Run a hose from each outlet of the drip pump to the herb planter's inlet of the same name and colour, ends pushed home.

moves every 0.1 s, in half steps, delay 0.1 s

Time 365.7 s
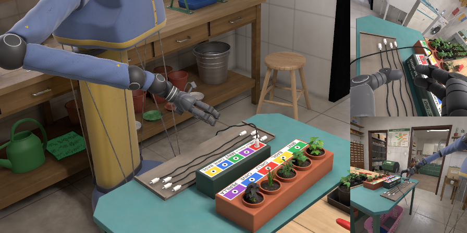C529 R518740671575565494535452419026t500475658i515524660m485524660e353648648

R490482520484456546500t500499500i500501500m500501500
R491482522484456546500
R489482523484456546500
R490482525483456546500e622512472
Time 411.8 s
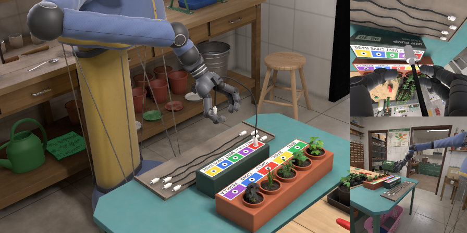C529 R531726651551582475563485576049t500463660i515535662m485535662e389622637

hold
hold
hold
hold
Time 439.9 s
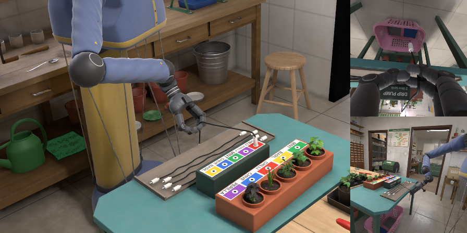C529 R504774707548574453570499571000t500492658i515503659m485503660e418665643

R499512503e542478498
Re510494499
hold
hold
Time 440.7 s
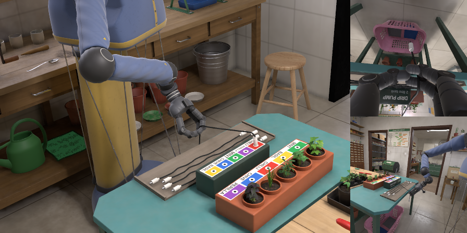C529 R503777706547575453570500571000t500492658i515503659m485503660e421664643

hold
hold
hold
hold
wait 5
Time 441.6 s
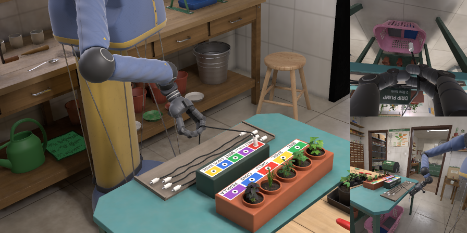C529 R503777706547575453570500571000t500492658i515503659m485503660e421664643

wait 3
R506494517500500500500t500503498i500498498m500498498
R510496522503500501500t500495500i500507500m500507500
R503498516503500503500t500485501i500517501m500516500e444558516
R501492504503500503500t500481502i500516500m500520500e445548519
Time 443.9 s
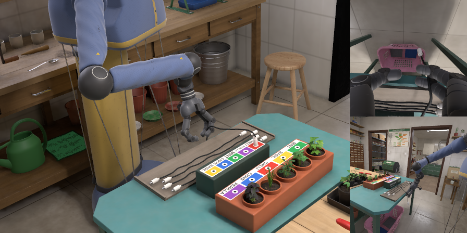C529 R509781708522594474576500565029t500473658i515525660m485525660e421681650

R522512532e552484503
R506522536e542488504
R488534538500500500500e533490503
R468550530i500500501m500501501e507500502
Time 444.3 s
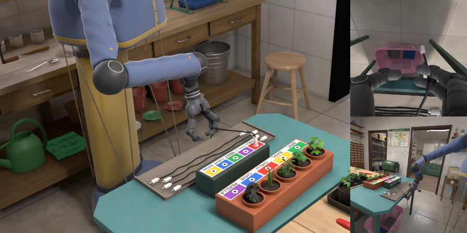C529 R511786714522594474577500564029t500473658i515525659m485524659e433678650

R459562521e475516502
R460570501i500501501
R470566487i500501501m500502500e427532503
R481540490e441524502
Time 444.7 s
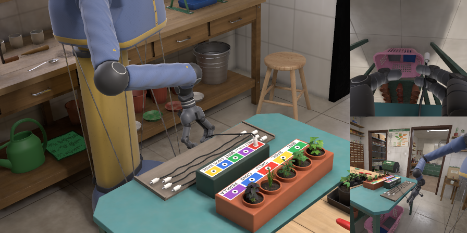C529 R504799715522594474577500564029t500473658i515525660m485525660e425683651

R492512496m500502500e468510501
hold
hold
R499498503
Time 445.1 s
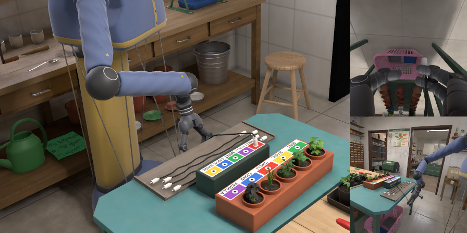C529 R503803714522594474576500565030t500473658i515525660m485526660e422684651

R501498502501500497500t500498500i500503500m500502500
R507492495506500492500
R514484486512500485500t500497500i500504500m500503500
R519480483515498482500i500503500
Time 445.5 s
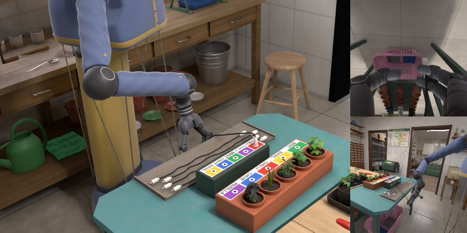C529 R504802713525594477577495564033t500472658i515528660m485528660e414682649

R522480484516498479500t500497501i500503500m500503500
R525482491517500477500i500501500
R527482499515500478500m500500499
R528486507514498480500m500499500
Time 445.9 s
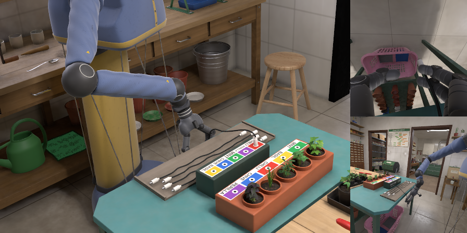C529 R509799710538592488575477562039t500469659i515530660m485531660e400677647

R526490514512498485500
R526490519510500486500
R524492521510500486500e484500502
R522492520512500485500
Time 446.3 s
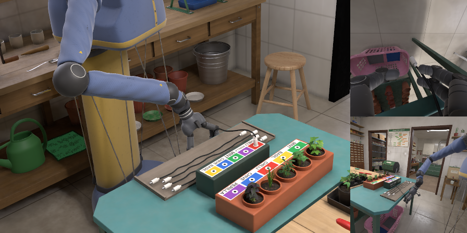C529 R515797714547588495572465560039t500468659i515530660m485530660e396677647

R521492518511500488500
R513496512506500492500
R504496505
hold
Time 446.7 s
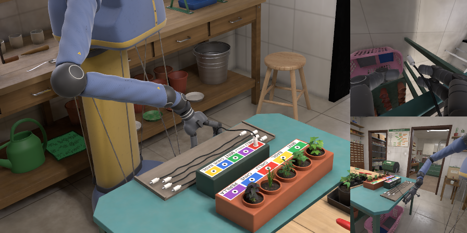C529 R519796716553585500569456558039t500468659i515530660m485530660e395678648

hold
hold
hold
hold
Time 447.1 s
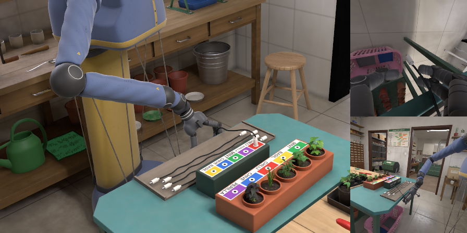C529 R519796716554584500569456558039t500468659i515530660m485530660e394678648

R499498503
hold
hold
hold
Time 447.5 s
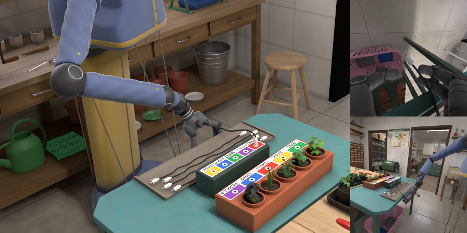C529 R519796716554584500569456558039t500468659i515530660m485530660e394678648

R504502511493500509500t500501500i500499500
R507506521486500515500
R507508527483500519500t500503499i500498499m500498499
R501510527481500519500i500497500m500498500
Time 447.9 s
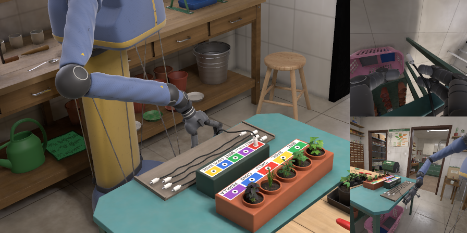C529 R519798719546588494572467561037t500470659i515529660m485529660e404681649

R495510527481500519500i500498499m500498499
R490512527481502519500i500498500m500498500
R488512527481502517500e594532526
R488512527481500517500t500502500i500498500m500498500
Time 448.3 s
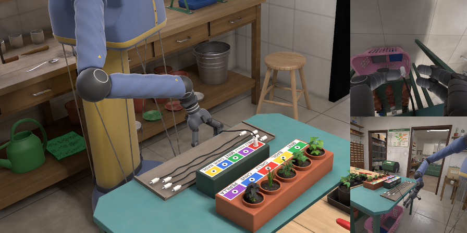C529 R517801724536592484575482564033t500471658i515527660m485527660e422688653

R490512527481500519500t500501500i500499500m500499500
R492512524483502519500i500499500m500499500
R495506517488502513500t500501500i500498500m500498500
Rt500499500i500500501m500500501
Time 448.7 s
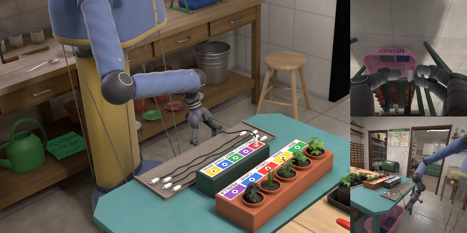C529 R515804729525593472576499565031t500473658i515526660m485526660e439695661

Rt500502500i500498500m500498500
Rt500500501i500501500m500501500
hold
Ri500501500m500501500
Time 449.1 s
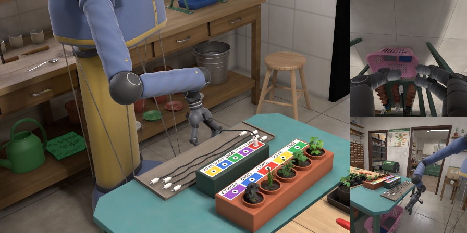C529 R515804728524593472576500565029t500473659i515525660m485525660e441695661

hold
Rt500500499
hold
hold
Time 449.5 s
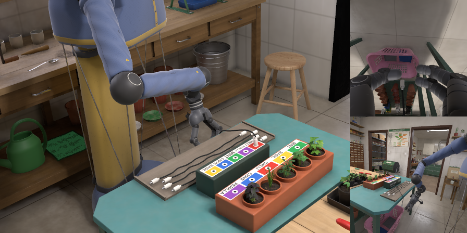C529 R515804729524593471576500565030t500473659i515526660m485526660e441696662

hold
hold
hold
hold
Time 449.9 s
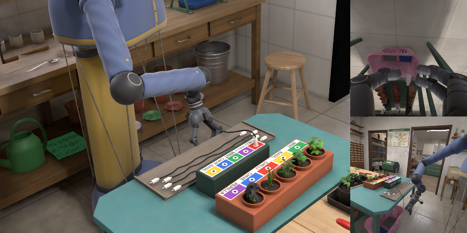C529 R515804729524593471576500565030t500473658i515526660m485526660e441696662

hold
hold
hold
hold
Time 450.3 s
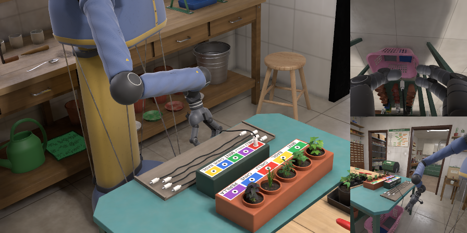C529 R515804729524593471576500565030t500473658i515526660m485526660e441696662

hold
hold
hold
hold
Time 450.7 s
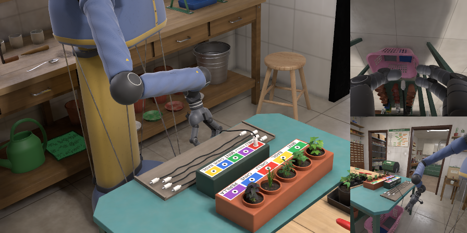C529 R515804729524593471576500565030t500473658i515526660m485526660e441696662

hold
hold
hold
hold
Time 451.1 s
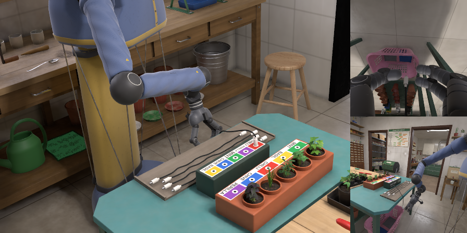C529 R515804729524593471576500565030t500473658i515526660m485526660e441696662

hold
hold
hold
hold
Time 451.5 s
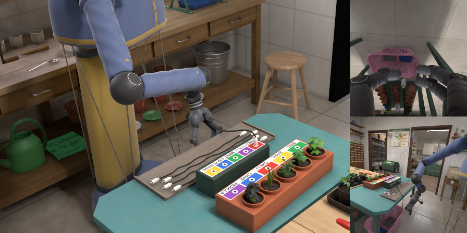C529 R515804729524593471576500565030t500473658i515526660m485526660e441696662

hold
hold
hold
hold
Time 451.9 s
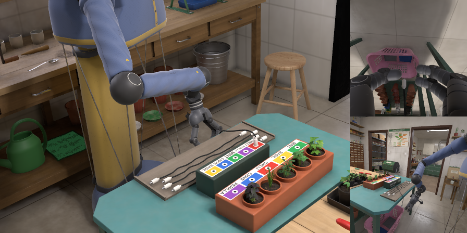C529 R515804729524593471576500565030t500473658i515526660m485526660e441696662

hold
hold
hold
hold
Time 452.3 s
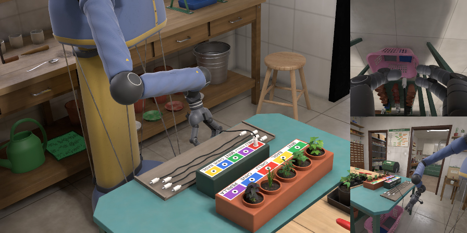C529 R515804729524593471576500565030t500473658i515526660m485526660e441696662

hold
hold
hold
hold
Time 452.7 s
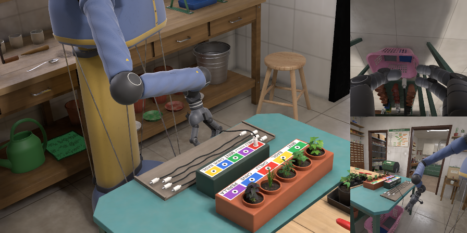C529 R515804729524593471576500565030t500473658i515526660m485526660e441696662

hold
hold
hold
hold
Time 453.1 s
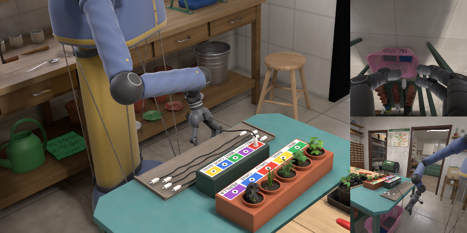C529 R515804729524593471576500565030t500473658i515526660m485526660e441696662

hold
hold
hold
hold
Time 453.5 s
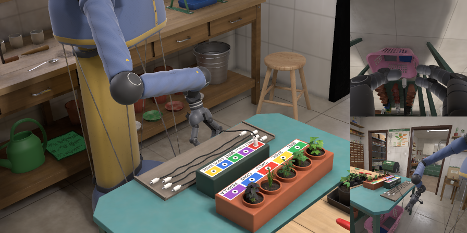C529 R515804729524593471576500565030t500473658i515526660m485526660e441696662

hold
hold
hold
hold
